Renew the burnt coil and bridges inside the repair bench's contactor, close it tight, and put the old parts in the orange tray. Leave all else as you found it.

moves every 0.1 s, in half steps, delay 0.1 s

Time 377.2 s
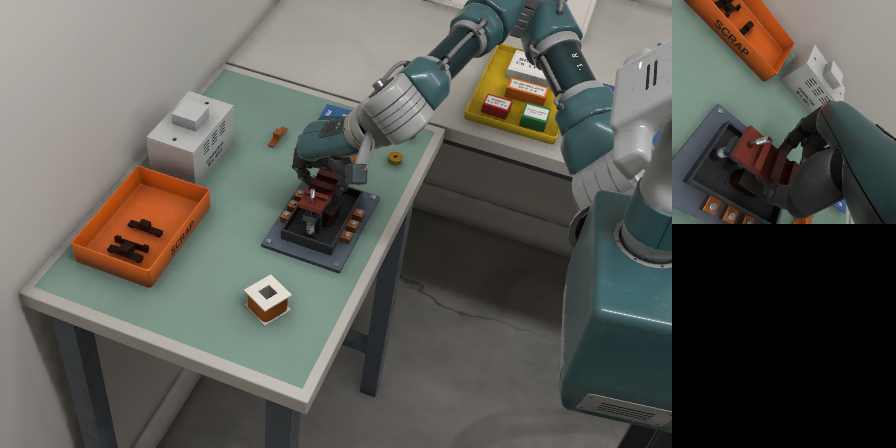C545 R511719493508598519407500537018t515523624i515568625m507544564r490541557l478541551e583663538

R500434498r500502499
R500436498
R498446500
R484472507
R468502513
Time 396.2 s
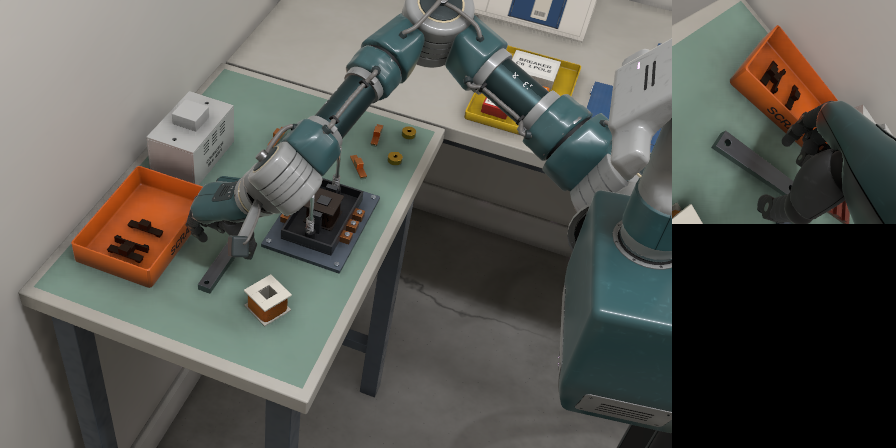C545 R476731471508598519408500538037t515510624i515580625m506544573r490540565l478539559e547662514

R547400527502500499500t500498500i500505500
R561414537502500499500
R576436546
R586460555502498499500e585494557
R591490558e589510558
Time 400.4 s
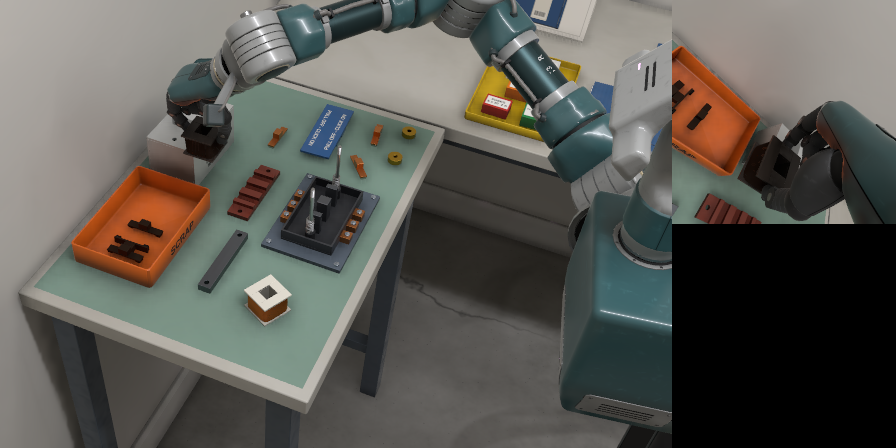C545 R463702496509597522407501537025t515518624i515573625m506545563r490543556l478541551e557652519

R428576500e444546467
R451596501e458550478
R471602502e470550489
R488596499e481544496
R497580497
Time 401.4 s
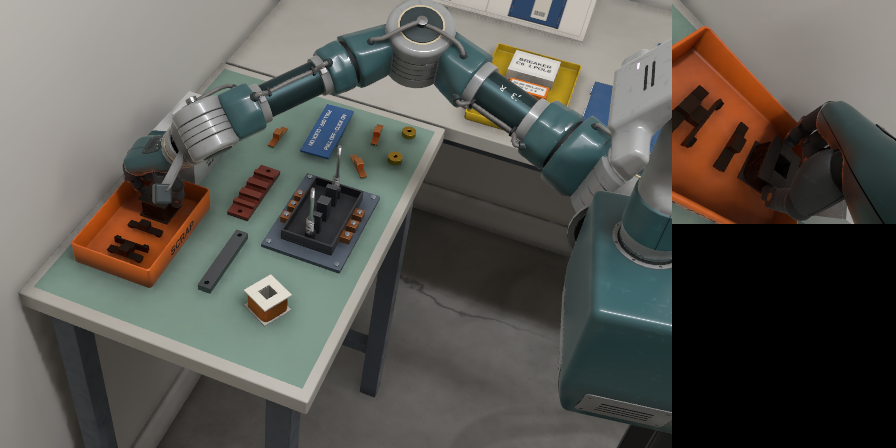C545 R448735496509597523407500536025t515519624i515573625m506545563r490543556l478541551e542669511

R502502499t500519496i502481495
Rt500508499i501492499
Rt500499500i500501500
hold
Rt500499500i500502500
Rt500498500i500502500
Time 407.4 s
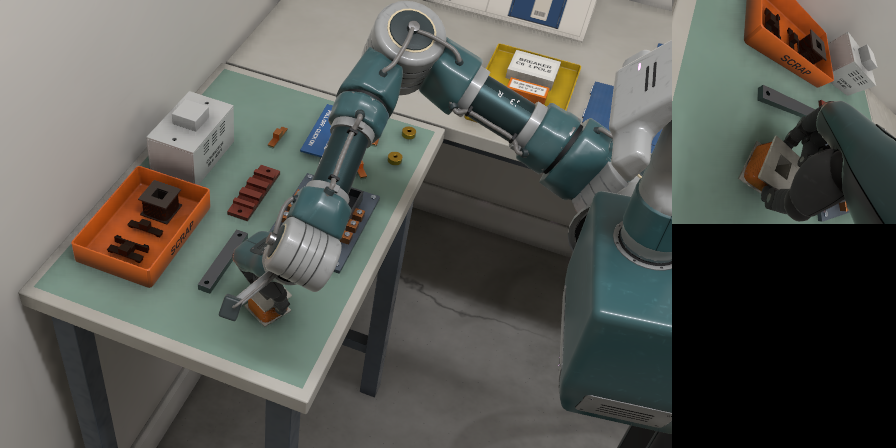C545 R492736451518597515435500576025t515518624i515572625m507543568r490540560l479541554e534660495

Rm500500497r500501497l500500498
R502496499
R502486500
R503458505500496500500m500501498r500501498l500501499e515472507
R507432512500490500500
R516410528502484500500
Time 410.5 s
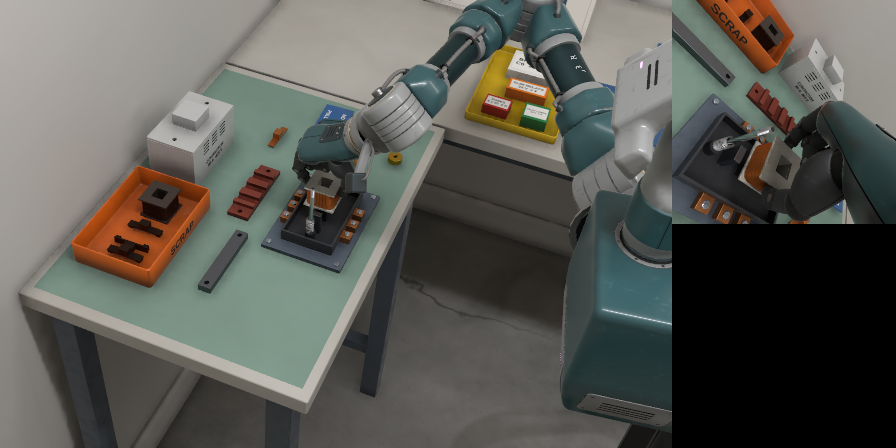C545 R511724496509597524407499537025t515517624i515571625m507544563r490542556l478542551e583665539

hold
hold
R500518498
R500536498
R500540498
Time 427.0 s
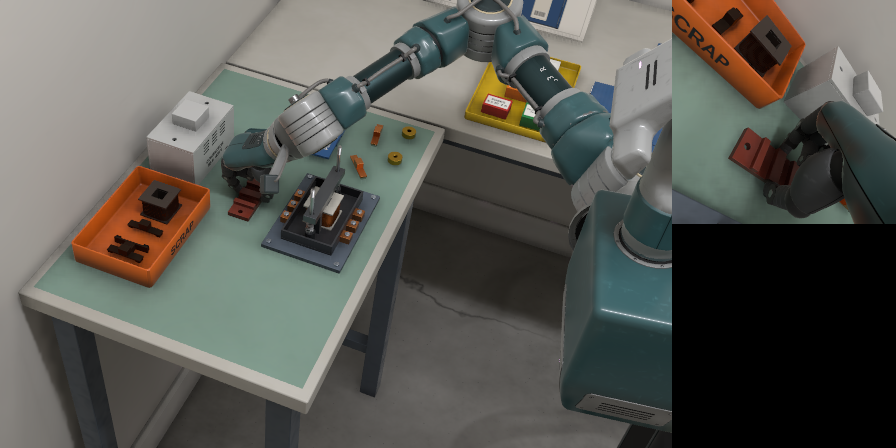C545 R483740507508598519407500537018t515522624i515567626m506544570r491540562l479539556e569672535

R502488499m500500497r500500497l500500498
R505466495e506482499
R512442493m500500497r499501497l500501498
R528418484
R544410477m500500497
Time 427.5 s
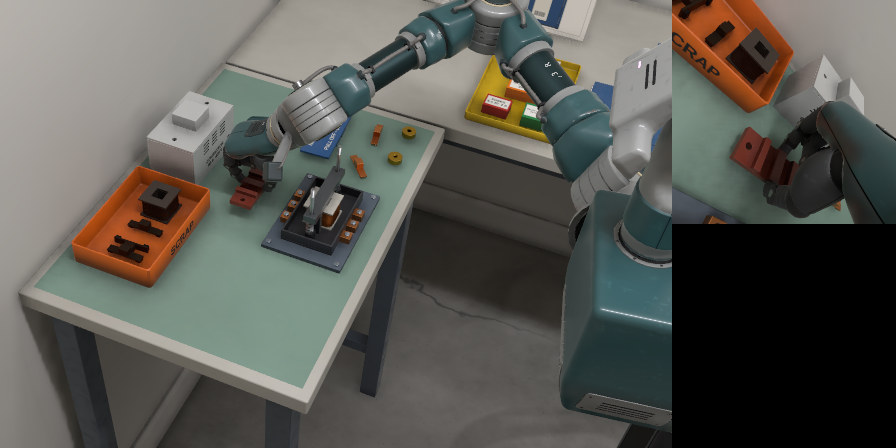C545 R484732506508598519407500537018t515522624i515567626m507544566r490540558l479540553e571669535

R558410470t502520495m500501498r500501499l500501499
R565416466e539468507
R571424461
R573434461r500501499l500501499
R568452464
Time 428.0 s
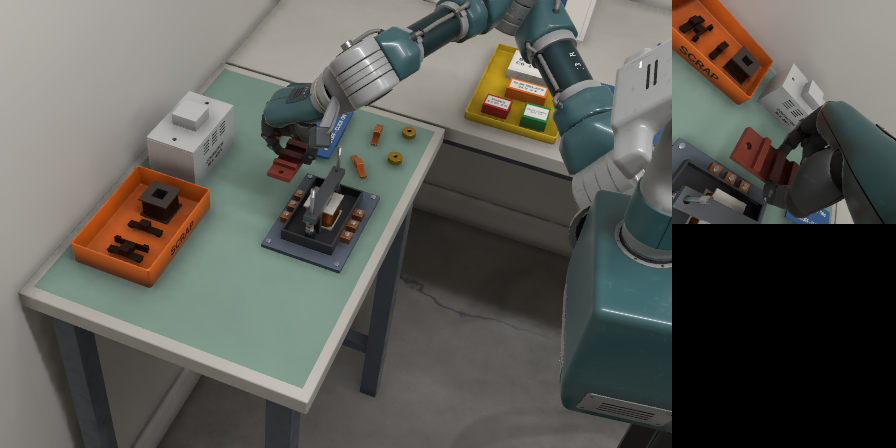C545 R500710498507598519407500537019t515522624i515567626m507545563r490541557l478541551e580661537

R559472468
R538498478
R519516488
hold
R503506497
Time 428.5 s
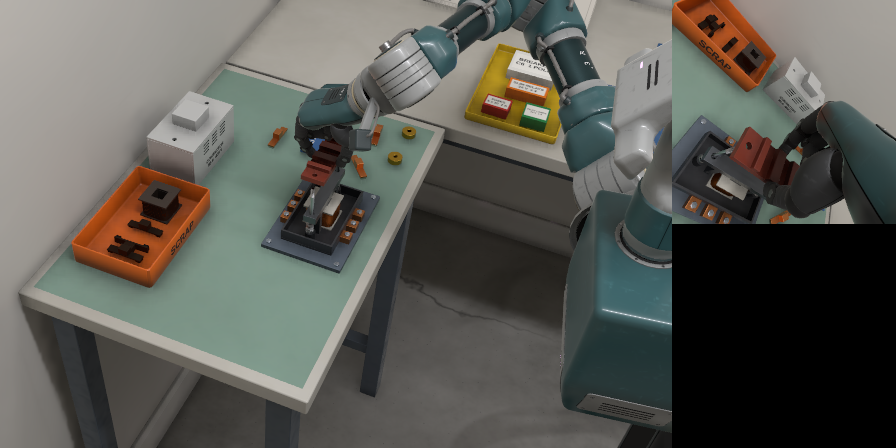C545 R511707493508598519407500537019t515522624i515567626m507545563r490542556l478542551e585660537

hold
hold
R499504498504500499500
R499510498507500497500e490490491
R499512496507500497500e491492494
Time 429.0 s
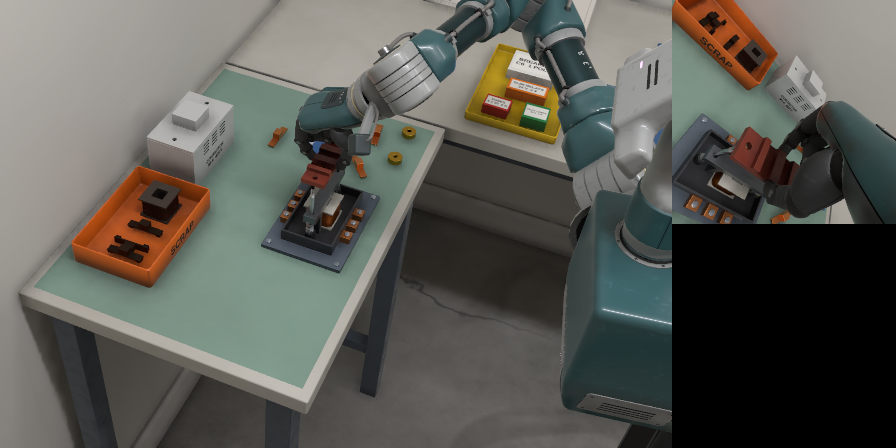C545 R510708493508597521407500537019t515522624i515567626m507545563r490542556l478542551e584660537

R501512496
R502514499
R502514499
hold
hold
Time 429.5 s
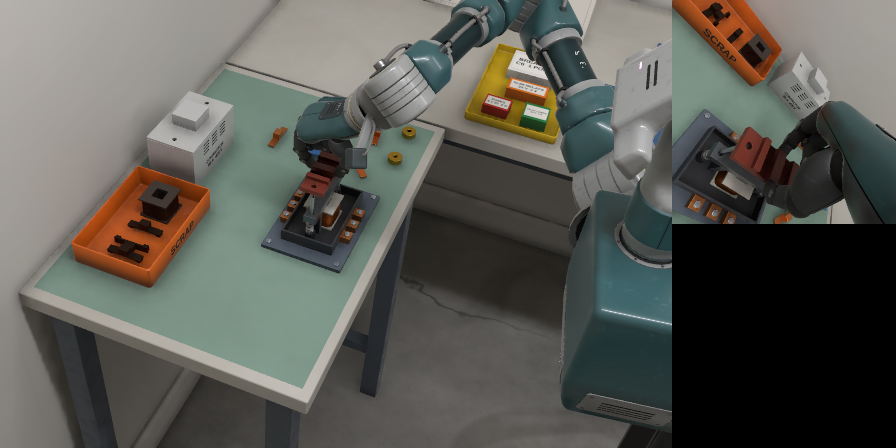C545 R510712493509597523407500537019t515522624i515567626m507545563r490542556l478542551e583660537

hold
R500524498
R500550498
R500558500
R500546498
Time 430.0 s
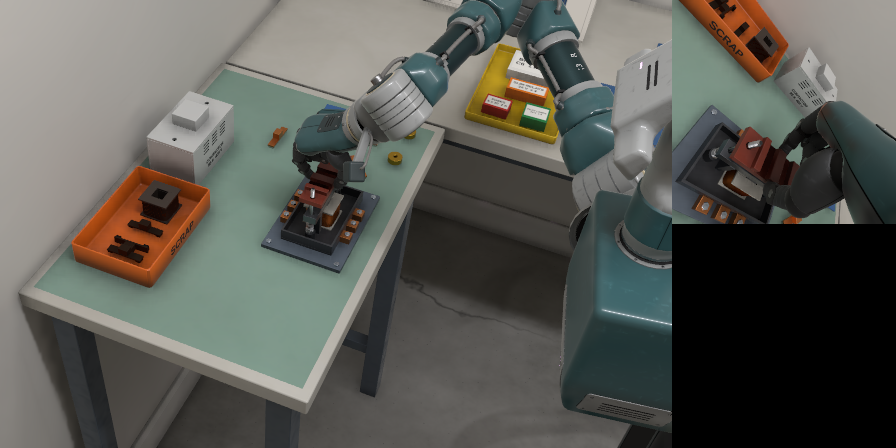C545 R510719493509597523407500537019t515522624i515567626m507545563r490542556l478542551e582662537

R501526496
hold
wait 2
R500498498
hold
hold
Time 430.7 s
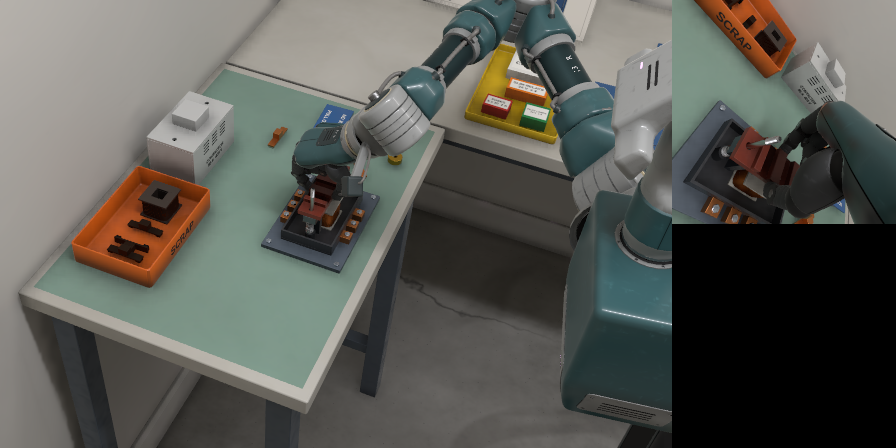C545 R510723493509597523407500537019t515522624i515567625m507545563r490542556l478542551e580664537

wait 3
Rt503520495i502482495r500501500
hold
Rt502514497i502487497
R502502499t501504499i501496499
Rt500499500i501500500r500499500
Rt500499500i500501500
Rt500498500i500502500
Rt500498500i500502500
R500500498t500494500i500508500m500499502r500499502l500499501
Rt500495500m500499506r500499504l500499503
Rt500498500l501498506
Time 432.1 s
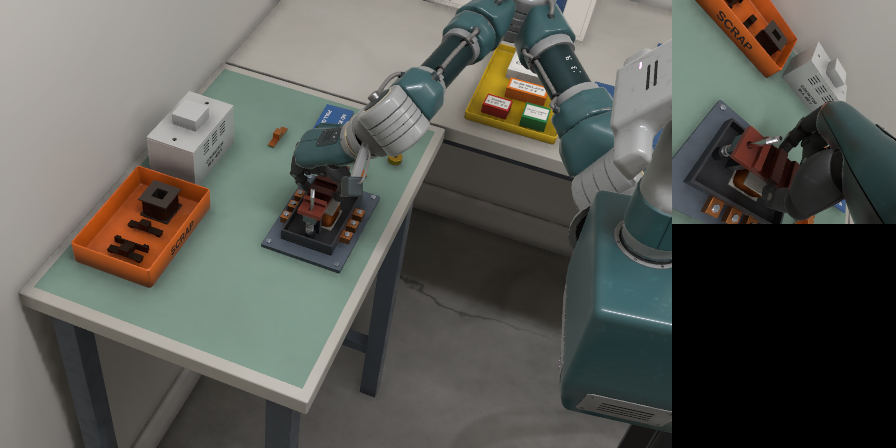C545 R510724493509597523407500537025t515518624i515572626m507544564r490542557l478542551e580665538

Rm500500506r500499506l500499504
Rm500500505
Rm500500504r500500504l500500502
R502492499m500500503r500500502
R502470499500504500500r500500502
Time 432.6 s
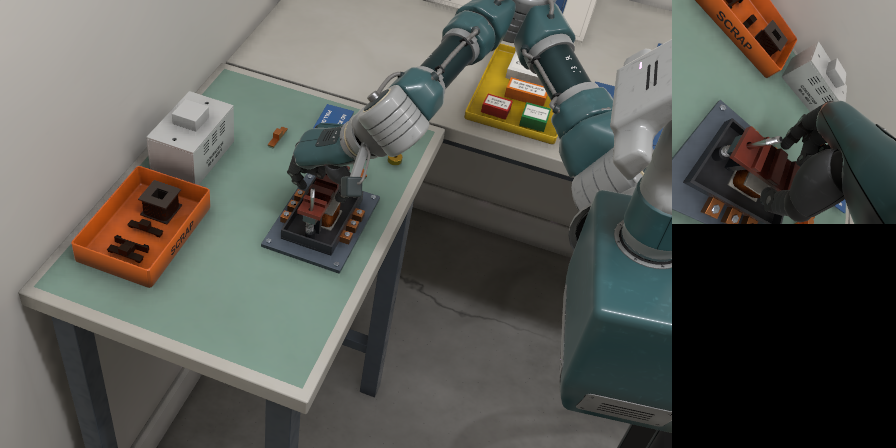C545 R510724493509597523407500537030t515516624i515578626m507543573r490540564l478540556e580665538

R506450508500512500500l500500502
R516448530500526502500
R527462560500538502500l501499502
R538486583499548504500e551516518
R543510596497554503500e557526519
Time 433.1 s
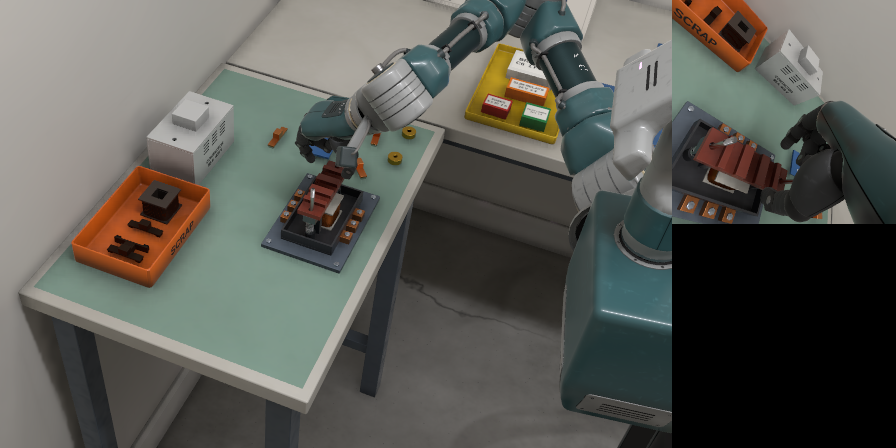C545 R513714499512597520415500553030t515516624i515578626m507543574r490540566l478539559e585663539

R543530598498556501500
R540546591498556501500
R535562578500554502500
R527570560500550502500
R517562535500538502500
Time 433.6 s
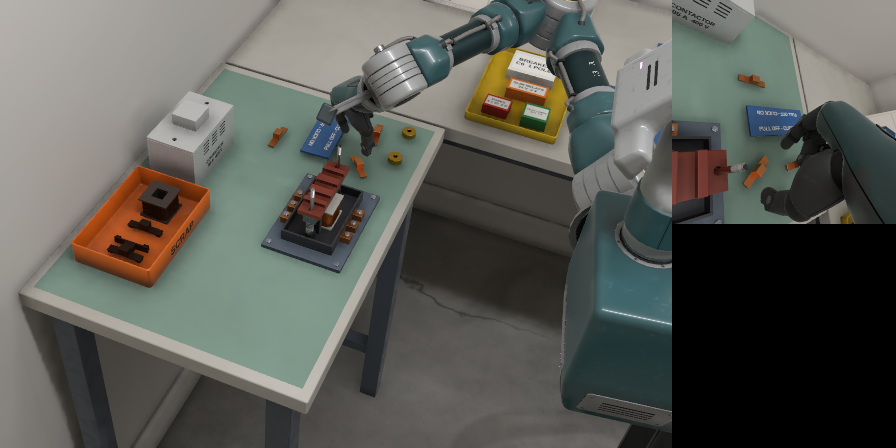C545 R524723524518598510451500587030t515516624i515578626m507543574r491540566l479539560e597672543

R509546516500526502500
R503524503500514500500
hold
hold
hold
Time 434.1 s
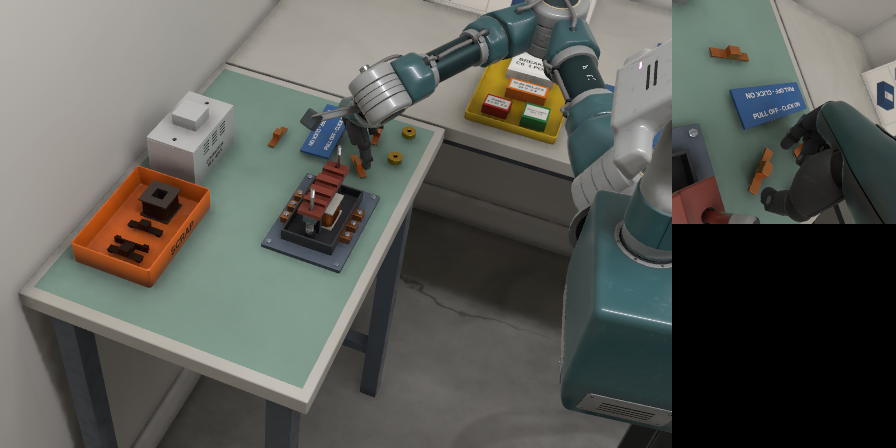C545 R526734528519598506470500596030t515516624i515578626m507543574r491540566l479539560e596675543

R502504500t500504500i500496500
R502512500t500505500i500494500
R500516500t500505500i500494500
R500516498t500505500i500494500e500498500
R501516496t500504500
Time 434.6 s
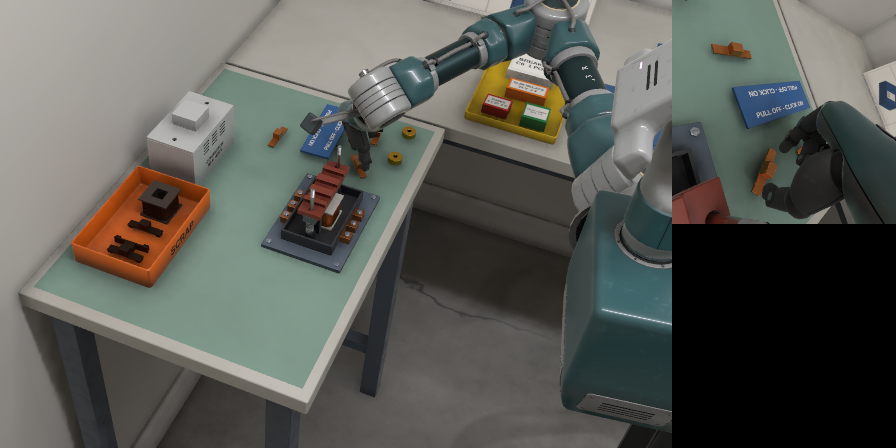C545 R526736529519598506470500595022t515520624i515572626m507543574r491540566l479539560e596676543

R503514497t500501499i500497499
Rt501507499i501492498m500500499r500500499l500500499
R500502498t500502500i500501500m499500500r499500500l500500499
Rt500504500i500496500
Rt500499501i499504501m500500501l500500501
Rt500501500i499499500
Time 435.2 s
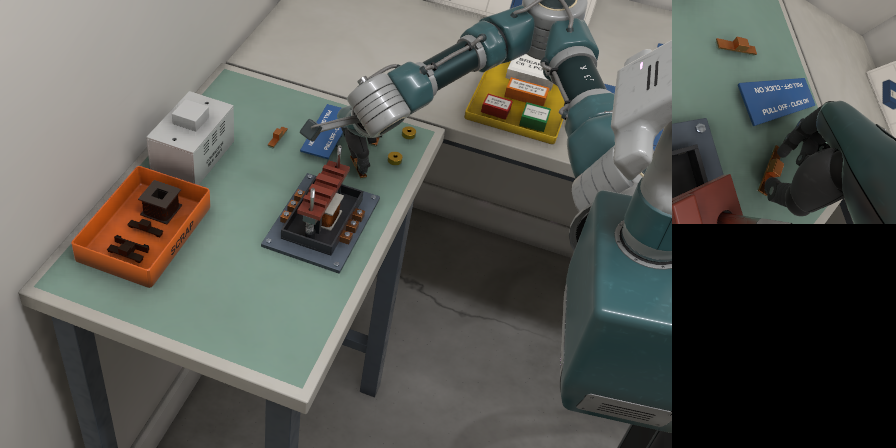C545 R526738529519598506470500595013t515526624i515566625m506543574r490540566l479539559e596676543

R502498499t500504500i500496500
Rt500505500
Ri500495500
Rt500504500i500495500
R500498498t500504500i500495500
Rt500499500i501495500
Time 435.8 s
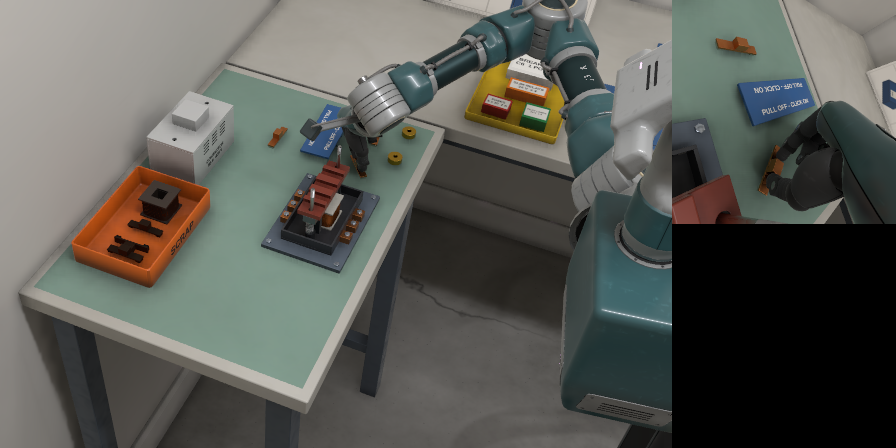C545 R526738529519598506470500595006t515531624i515561626m506543575r490540566l479539560e596676543

Rt500503499i500497499l500500499
Rt501508497i501493497m500500498r500501498l500500498
Rt502514496i502490496m500500497r500500497l501500497
Rm500500497
Rt501512497i502489496m500500497r500500497l501501497
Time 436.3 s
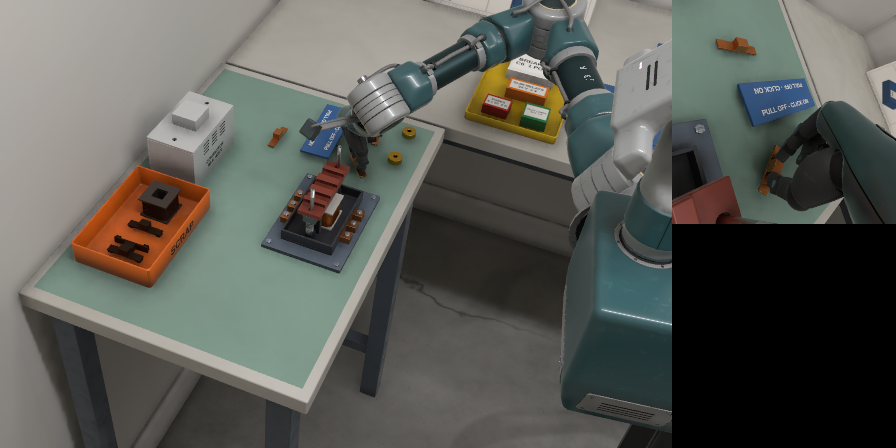C545 R526738529519598506470500595004t515532624i516559625m506543573r490540564l478539558e596676543

R502496499m500500497r500500497
R502488499502498500500m500500497l501501498
R501468496502492500500m500500497r500501497l500500498
R499444494504484499500
R499422487507476497500m500500497r500501497l500500498
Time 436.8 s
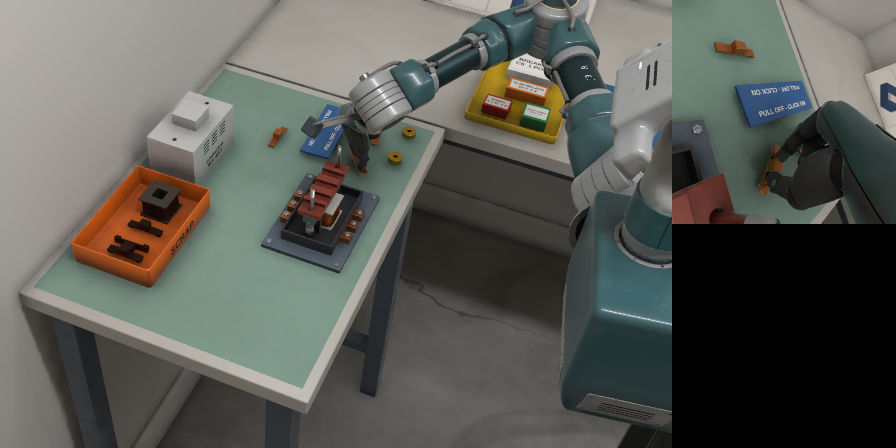C545 R526736529518598507468499595003t515532624i516558625m507544568r490540560l479540554e597675543

R495410478509468496500
R489408467510464494500m500500497r500501498l500501498e496466493
R484414455510464492500
R477426437510464492500
R472442424508464492500m500501498r500501499l500501499
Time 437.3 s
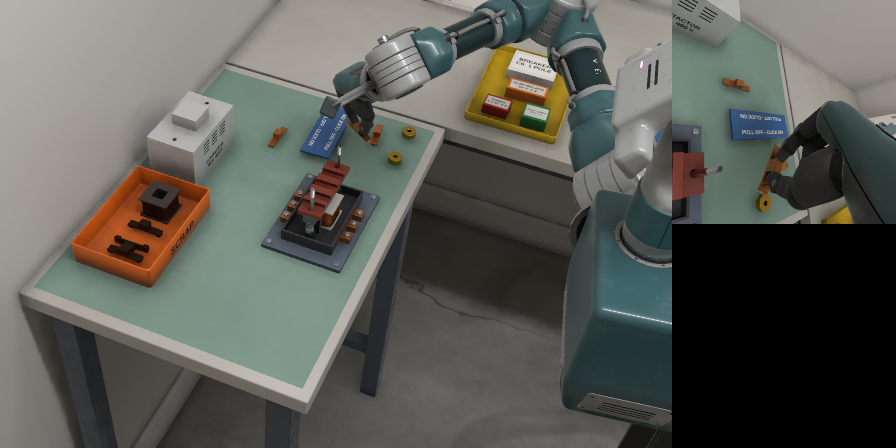C545 R524714523519596519443495582004t515532624i516558625m507544564r490542557l478541552e596668542

R466464414508464492500
R463484409508464492500e437458469
R464504408508464492500e436462467
R465518410506466491500e432472464
R469536419507468489500
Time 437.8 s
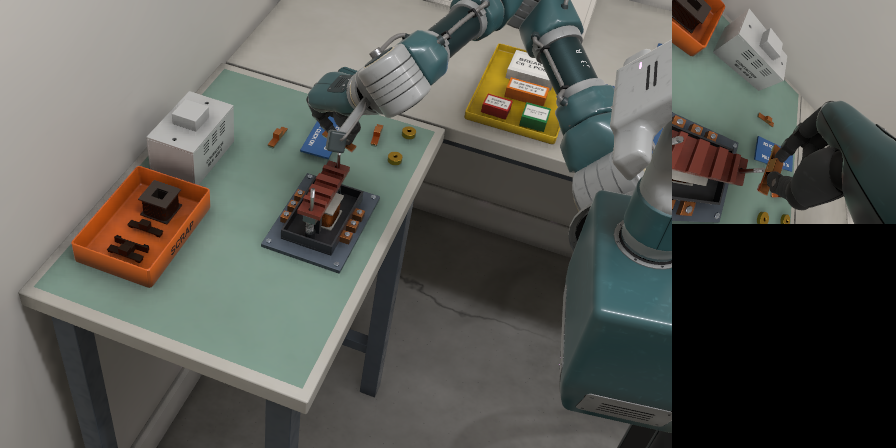C545 R514706502518593533419495558004t515532624i516558625m507545563r490543556l478542551e580657535

R474548434504470491500
R485548458504478493500
R494538480501486496500
R499522494
R502508499500498500500
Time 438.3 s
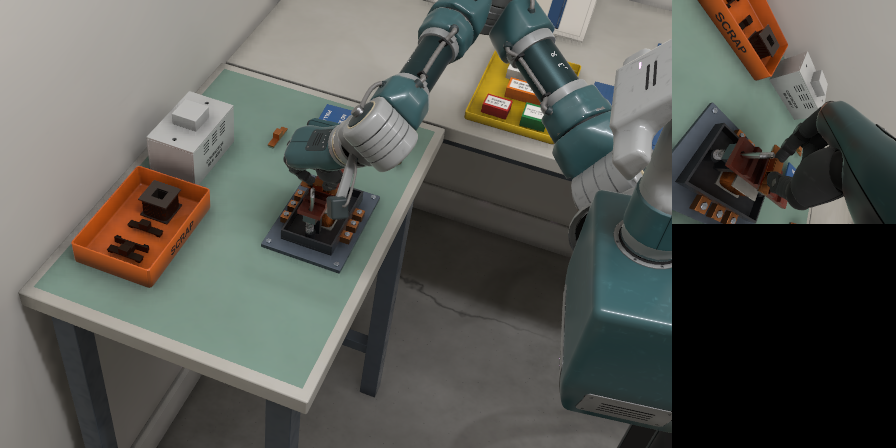C545 R508716488517590541407500538004t515532624i516558625m507545563r490543556l478542551e567656529

hold
hold
R500500498499502504500
R502502500499504506500
R502506500
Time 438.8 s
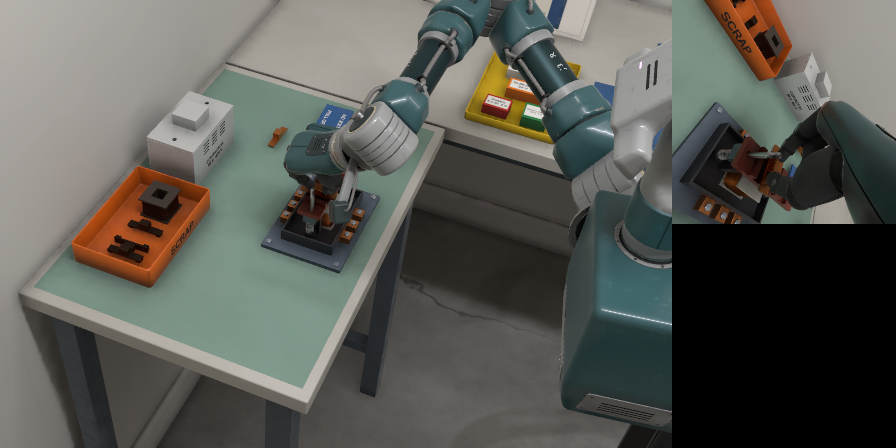C545 R508718488516590540407499538004t515532624i516558625m507545563r490543556l478542551e567657529

R500506498500502500500
R499504494
R500500492498500501500
R502500499487500505500
R505500505475500511500t502512497
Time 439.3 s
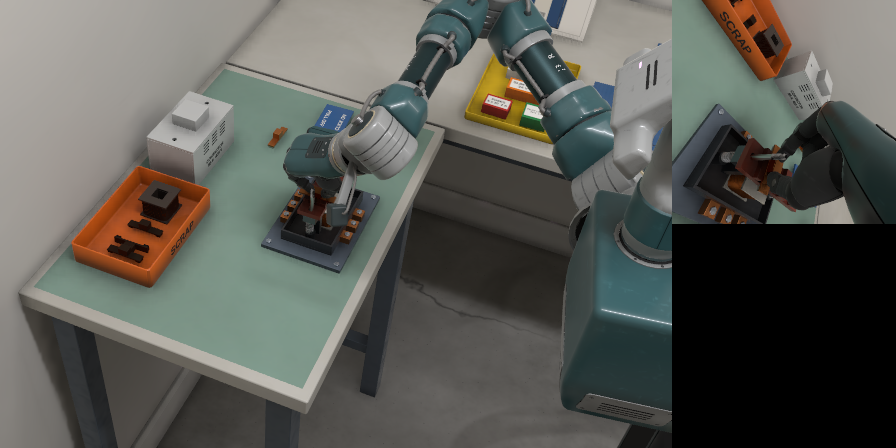C545 R508719488515591539408498539004t515532624i516558625m507545563r490543556l478542551e567658529

R506502510468500513500e564528542
R506504510468500513500e565530538
R503502505480500508500
R502500500
hold
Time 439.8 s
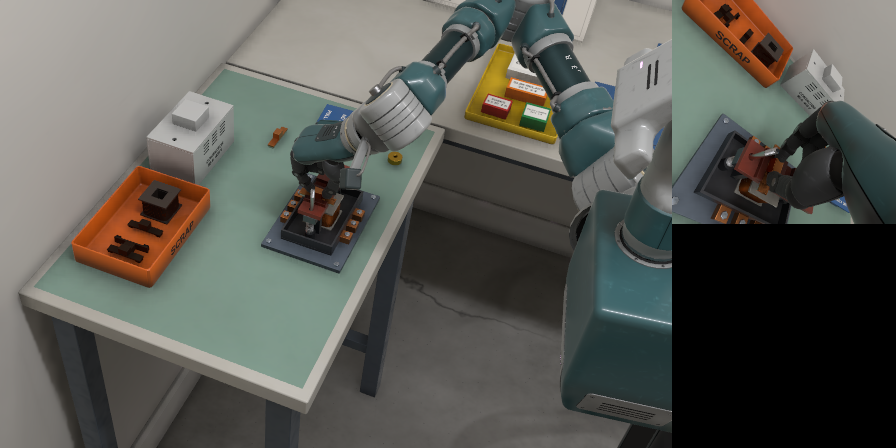C545 R509720489506598517408499540004t516533624i516559625m507545563r490543556l478542551e580664537

R500500498500500500500
R502500499t502509497i501492497
R502502499t500503499i500497499
Rt500499500i500501500
Rt500498500i500501500
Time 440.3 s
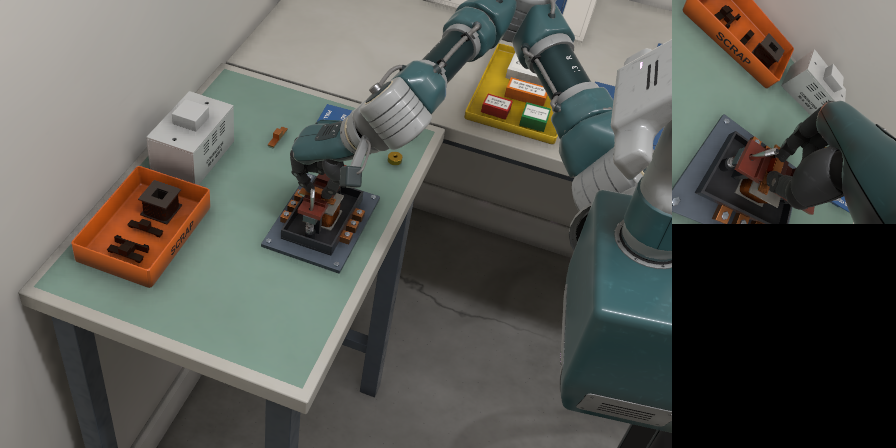C545 R509720489506598516408499540004t515533624i516559625m507545563r490543556l478542551e580664537

Rt500498500i500502500
Rt500497500i500502500
Rt500494500i499506500m500500502r500499501l500499501
Rt500492500i499508500r500497503
Ri499508500m500499507r500498506l501498505
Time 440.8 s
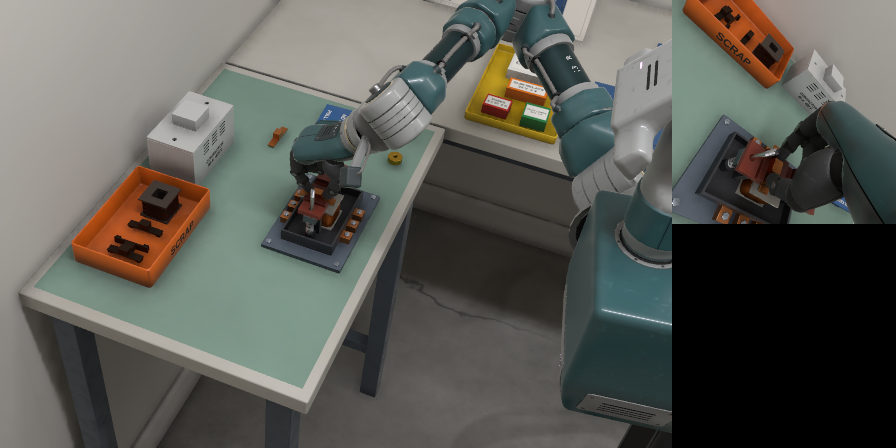C545 R509720489506598516408499540008t515530624i516562625m507545563r490542556l478542551e580664537

Ri500503500m500499504l501499503
Rt500501500i500499500m500499507r500500503l501499506
Rm499500505r500500502
R501496496i500499500m499500505r500500502l500499504
R500486498r500500502l500500502
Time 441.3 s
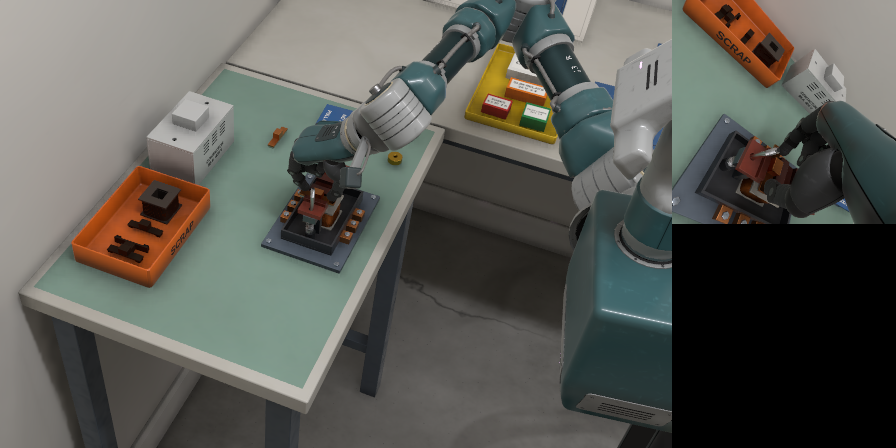C545 R509720489506598516408499540016t515525624i515568625m507543572r490540563l479539558e580664537

R500474498r500500502
R502472499r500500502
R503476497
R501486496
hold
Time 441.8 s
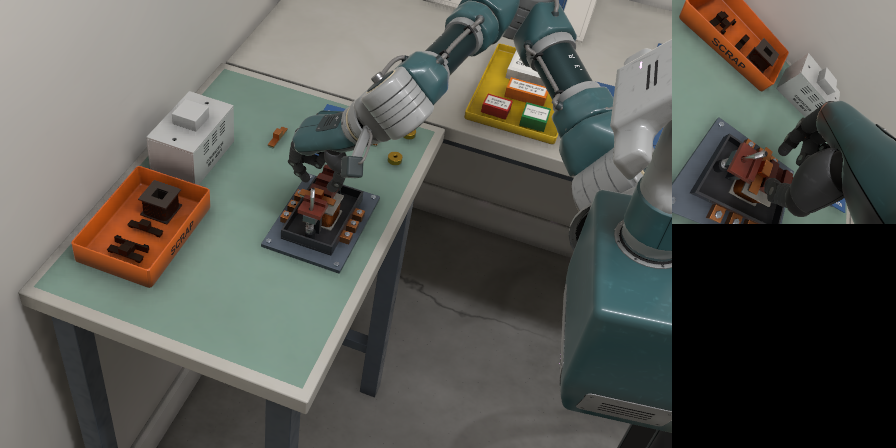C545 R509715489506598516408499540015t515525624i515568625m506543574r490540566l478539560e581663537

hold
hold
hold
R496486516500484500500i500501500
R492476535500466500500
R485482566500448500500
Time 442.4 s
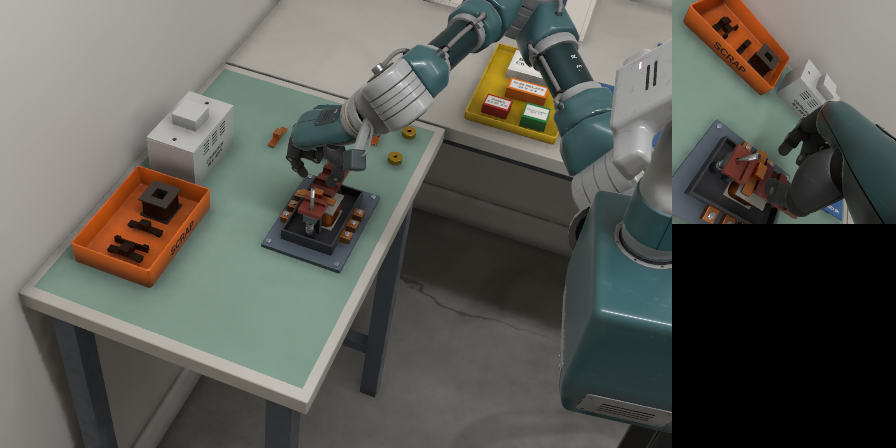C545 R508713491505598517405500532016t515525624i515569625m506543574r490540566l478539560e582663538

R476498587502434500500
R472514596502428500500
R472522596502428500500
R475526591501432502500
R476528587501434502500
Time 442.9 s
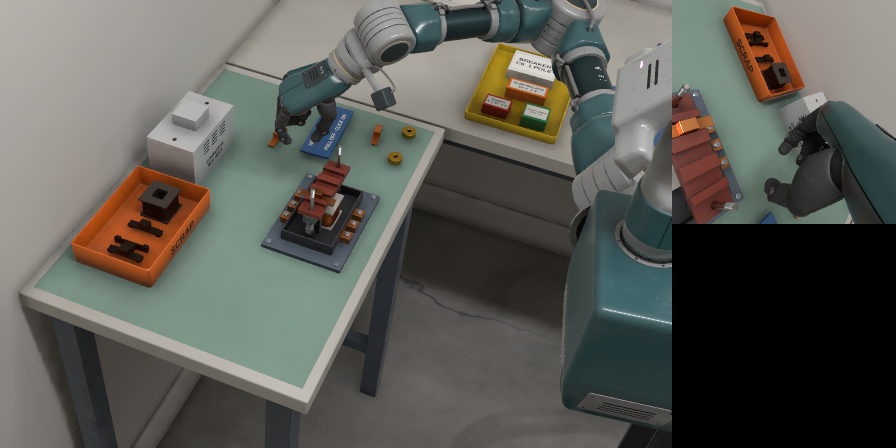C545 R501715514495598517403500474016t515525624i515569625m506543574r490540566l478539560e601675544

R476532585502434500500e490506500
R475534582504434501500e472502498
R478538579503434503500e451512497
R479546575502434500500
R481550563502440500500
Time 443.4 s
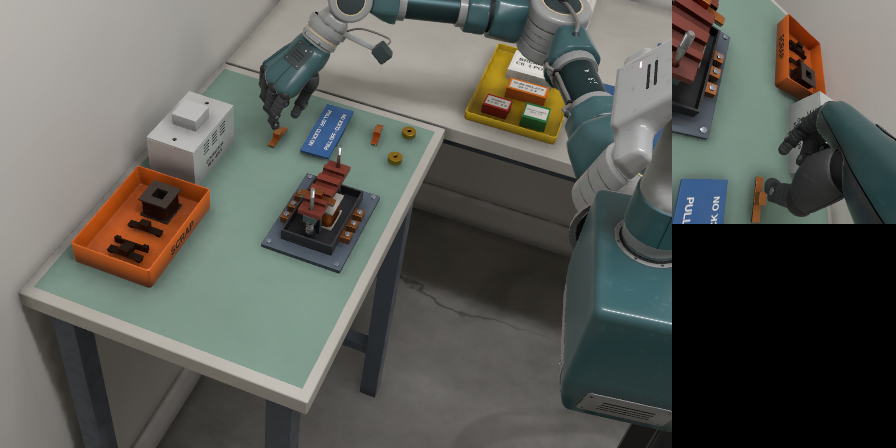C545 R494725537486598512434500425016t515525624i515569625m506543574r490540566l478539560e598679544

R486544542501454502500
R495532521501470502500
R501514506502484500500
hold
hold
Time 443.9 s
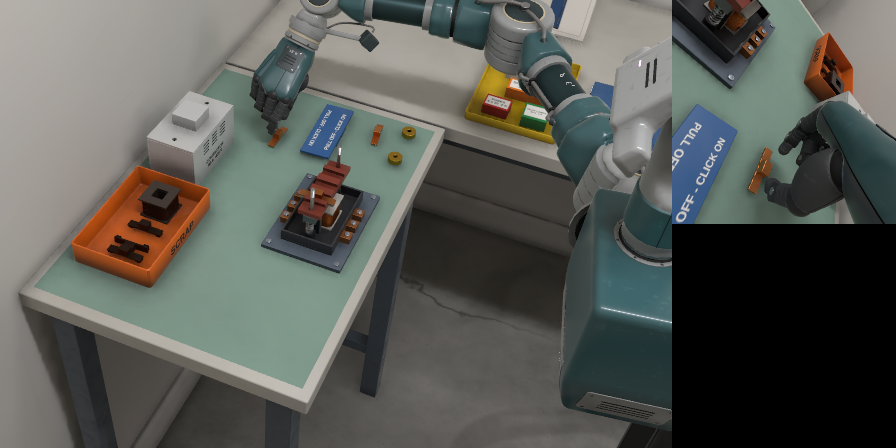C545 R492734545482598507460499408016t515525624i515569625m506543574r490540566l478539560e585682542

R501512496
R501522496500502500500
R501526496
R503520497
R503512497
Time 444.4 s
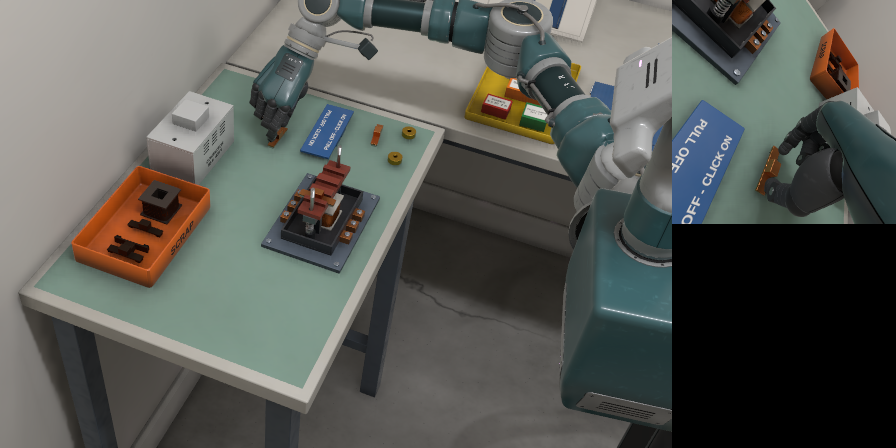C545 R492738544483598507460500409016t515525624i515569625m506543574r490540566l478539560e584683542

hold
Rt500502500i500497500
Rt501507499i501493499m500500498r500501498l500500498
Rt501512497i501488497m500500497r500500497l501500497
R500500498t501511497i501489497m500500497r500500497
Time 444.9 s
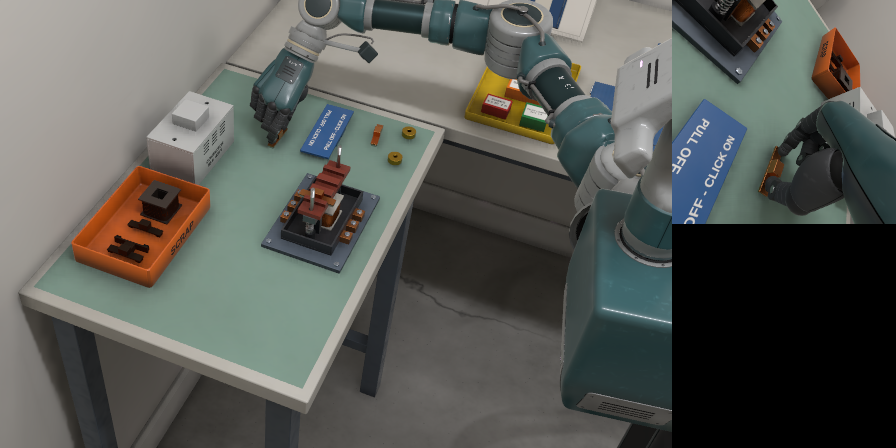C545 R492739544482598507460499409010t515529623i516566625m506543573r490541565l478539559e585684542

R501496496t501508498i501493498m500500497r500500497l501501497
R501494496m500500497r500500497
Rt500502500i500498500m500500497r500500497l500500498
Rt500499501i499501501m500500497r500500497l500500498
Ri500500501m500500497r500501498
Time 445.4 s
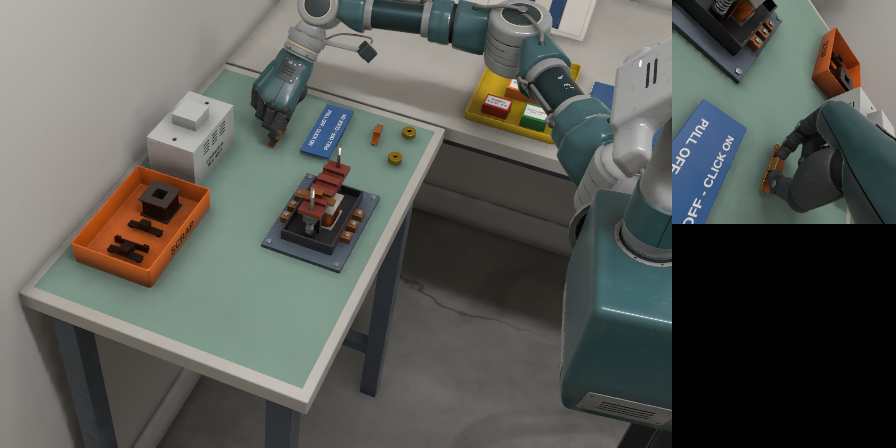C545 R492738544483598507460500409004t515533623i516561624m506543568r490540560l479540555e584684542

Rt500501500i500498500m500501498l500501499
Rt500503500
Rm500501501r499501500
Ri500497500
Rt500503499i500497499m500500501
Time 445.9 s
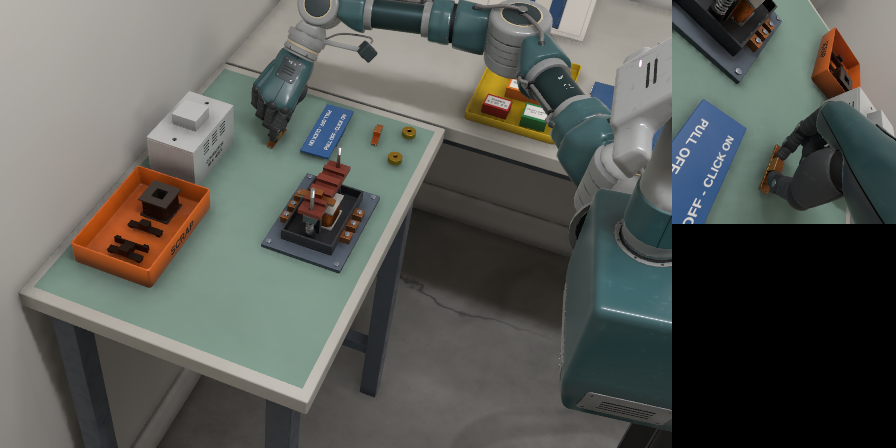C545 R492738544483598507459500409005t515533624i516562625m506544566r490541559l479541553e584684542

R502496499i500496499
R503490497502502500500t500504499
R504468491504514499500
R506446481504528499500
R515430462507544497500e549472509
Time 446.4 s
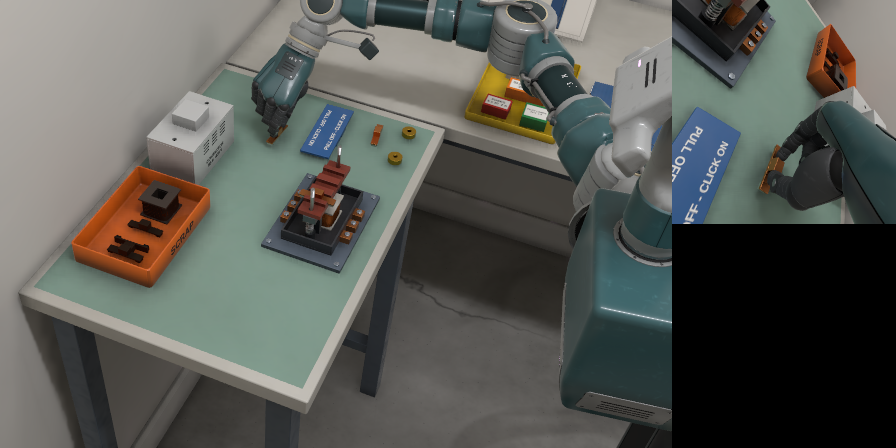C545 R492734544484598510453501412004t515533624i515561625m506544566r490542559l478541553e586683542

R524426442511558498500e559472510
R527426426512564501500i501495499e556478507
R529434418510566502500t500505499i501494499m500500499e542484504
R530444413510566502500t500506498i501493498m500500498r500501499l500500499e520484501
R533450411512566503500t501508498i501492498r500501498l500501498e499474496
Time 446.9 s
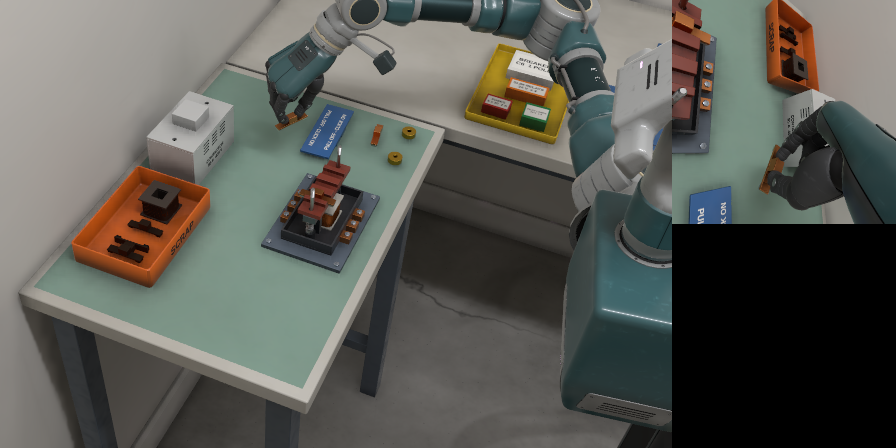C545 R498716528494596526415508448004t515534624i516561625m506544566r490542559l478541553e600677544

R534456407513566505500t501509498i501491497m500501498e481468494
R534462405513566505500t501510497i501490497r500501498e456456486
R535478403513566507500
R534496407513564507500t501511497i502489497m500500499
R528522424512558509500
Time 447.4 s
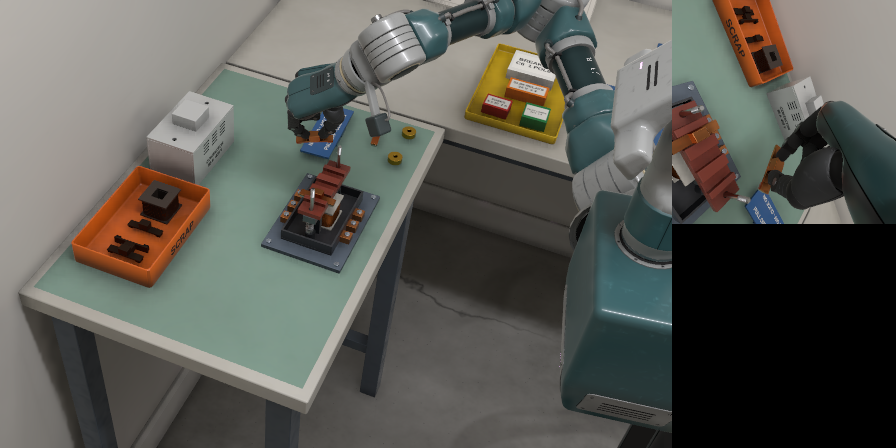C545 R507708504508592537400507505003t515534624i516560625m506545563r490543556l478542551e592667541

R520542447511550507500
R513548470507536504500
R505542487505522503500
R501524496501512502500
R503508497500504500500t501507498i501493497
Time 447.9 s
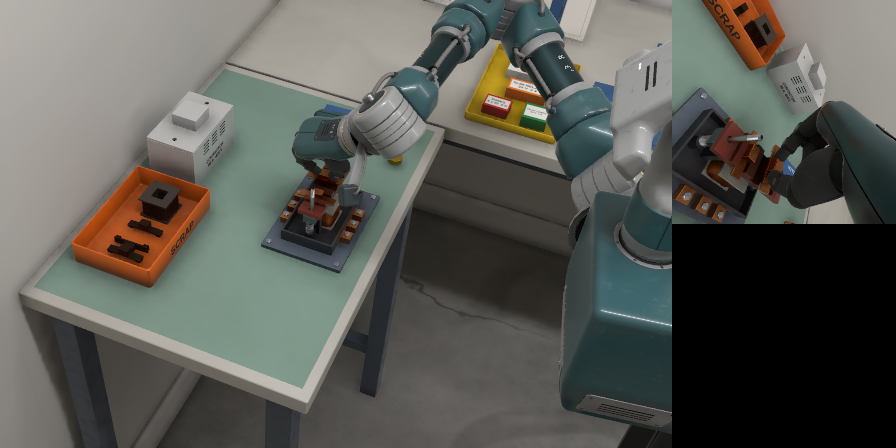C545 R511717495516590541407500538003t515534624i516560625m506545563r490543556l478542551e574661534

Rt500504499i500496499m500500501
Rm500499502r500499501l501499501
Rr500499502
R501500496500502502500t501504499m500500502l501499502
R503502497499502504500
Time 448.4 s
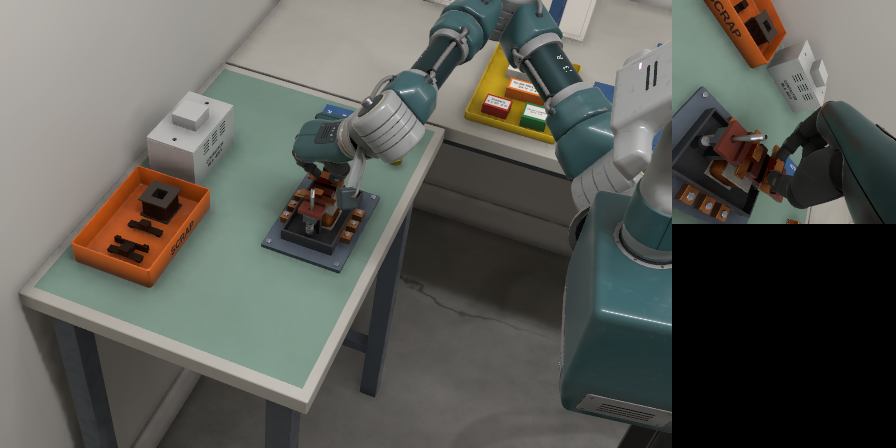C545 R511718495517590540408500538004t515534624i515561626m506544564r490542558l479541552e573662534

R503504497
R503506497
R501504494
R500502492498500501500
R501500496486500507500
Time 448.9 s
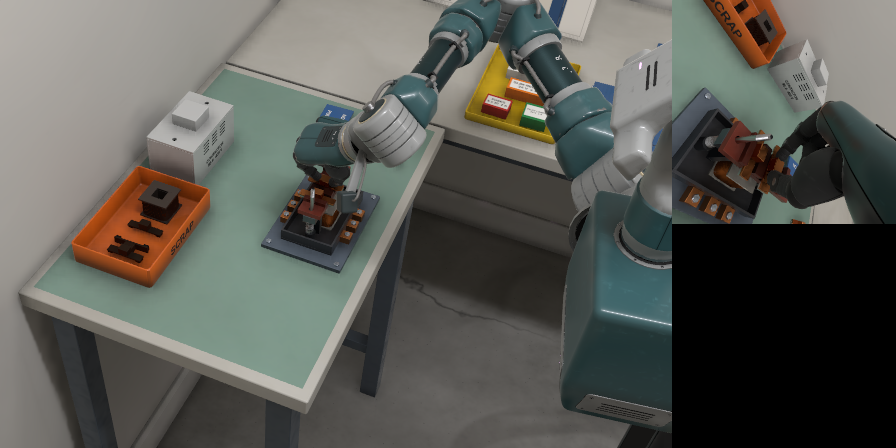C545 R511719494515590540408499539004t515534624i515561626m506545565r490542558l479541553e573662534

R503500503475500511500e551518528
R508500510468500513500
R506502510468500513500
R504502507480500508500
hold
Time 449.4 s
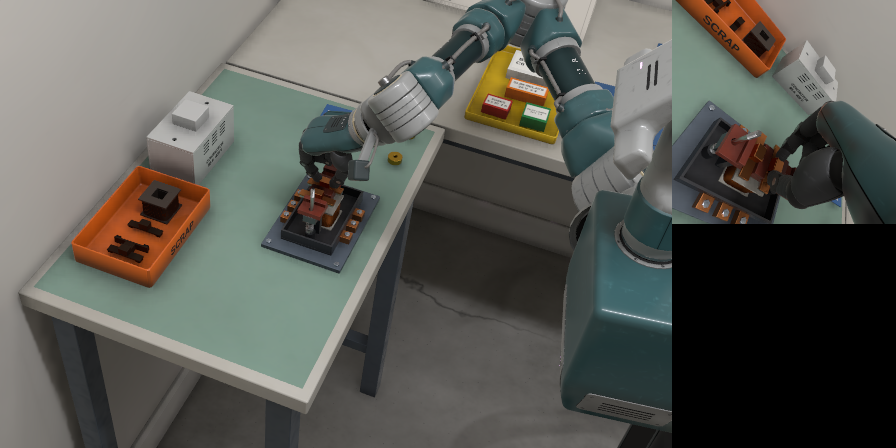C545 R512720495506598518408499540004t515534624i515561626m506545565r490542558l479541553e585668540

hold
hold
hold
R502500499
hold
